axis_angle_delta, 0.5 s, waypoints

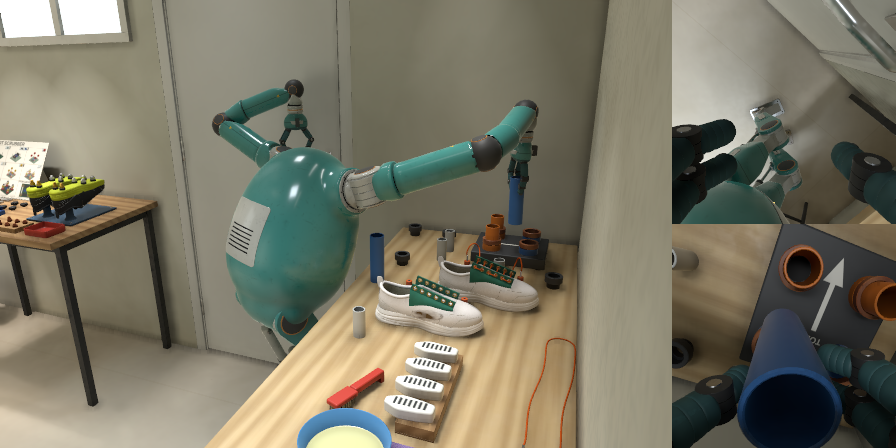R 543 -403 254, 0 1 -100, 62 79 1, 36, tips 0 -26 145, 12 28 147, -12 25 146. L 220 359 307, -1 1 -100, 92 -38 -1, 57, tips 0 37 145, 12 -37 146, -12 -36 146. Base. Camera -881 -1362 710, 56 76 -32, 80 -60 -3

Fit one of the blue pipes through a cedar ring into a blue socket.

right position: 2.7 -4.2 -3.4; rotation: -0.74 -0.65 0.18 0.5; gripper: 2.1; thumb: 0.0 1.3 -0.4; index: 0.0 -1.1 -0.3; middle: 0.0 -0.9 -0.2
left position: 0.0 0.0 0.0; gripper: 5.8; thumb: 0.0 0.0 0.0; index: 0.0 0.0 0.0; middle: 0.0 0.0 0.0
base: 0.0 0.0 0.0
